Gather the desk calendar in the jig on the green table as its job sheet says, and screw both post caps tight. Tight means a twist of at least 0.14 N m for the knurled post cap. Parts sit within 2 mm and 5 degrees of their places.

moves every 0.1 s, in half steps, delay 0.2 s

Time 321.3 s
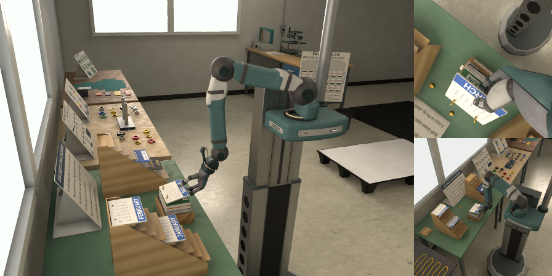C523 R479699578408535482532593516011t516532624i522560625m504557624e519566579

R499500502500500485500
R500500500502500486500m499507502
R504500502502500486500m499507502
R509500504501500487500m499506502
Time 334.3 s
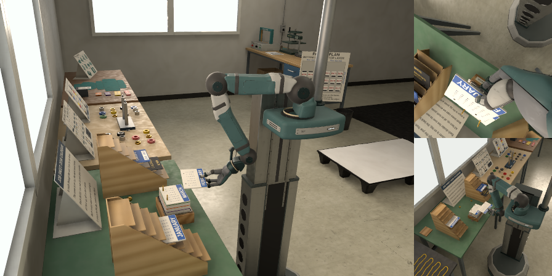C523 R501696594400505493504599511000t515540624i521554624m504554625e514584591

hold
R484490482501494494500
R464482467500490485500
R452478455500488480500
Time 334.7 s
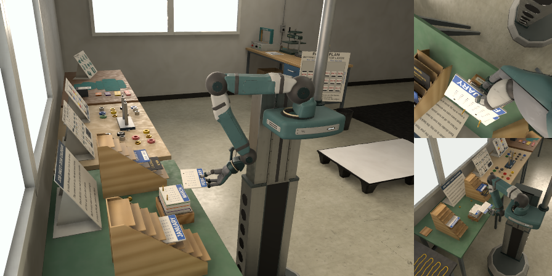C523 R501696594400505493504599511000t515540624i521554624m504554625e514584592

R447474447501486477500
R445478450502488479500
R446486459502490481500
R454496471502494486500
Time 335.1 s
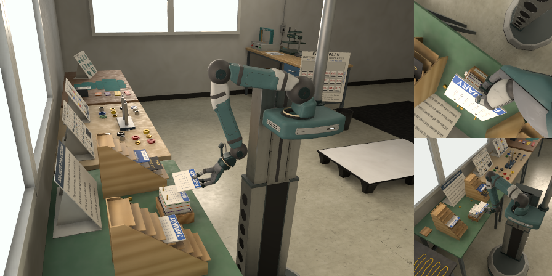C523 R491692585403518485517598513000t515540624i521554624m504554625e517568584

R464500482501496492500
R480502491
hold
hold
